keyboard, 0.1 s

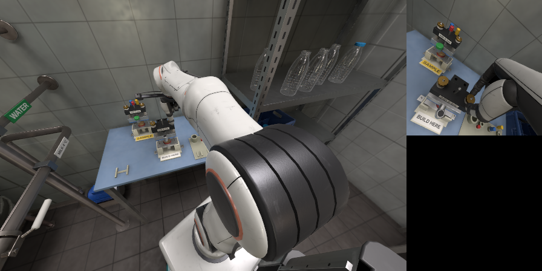R -168 432 562, 0 100 0, -30 0 95, 11, tips 20 43 177, 22 87 178, 9 63 99, -14 58 88, -31 58 79. Base. Camera 1461, 0 70 71, 100 0 0

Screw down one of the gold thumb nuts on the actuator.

> z7 thumb -1 -1 0 index 1 1 0
